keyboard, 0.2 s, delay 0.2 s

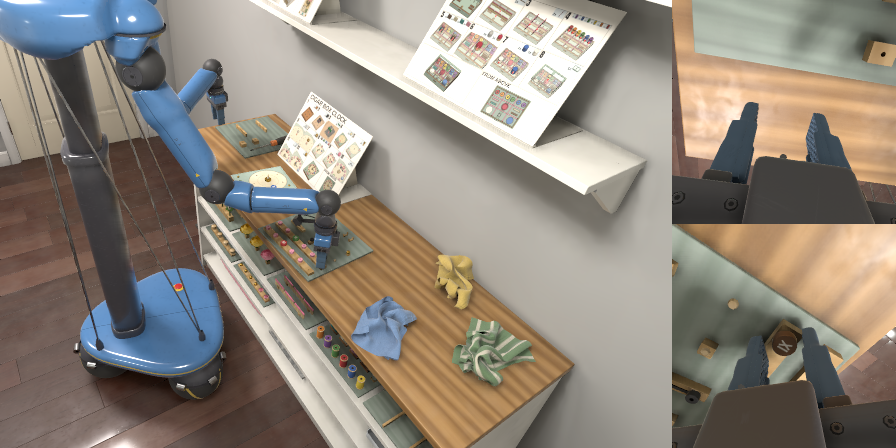R 55 1024 1123, 0 100 1, -13 1 -99, 32. L -409 957 1890, 4 100 6, 55 3 -83, 44. Base. Camera 1862, 6 61 79, 100 -10 0

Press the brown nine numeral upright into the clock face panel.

R> a1 x32
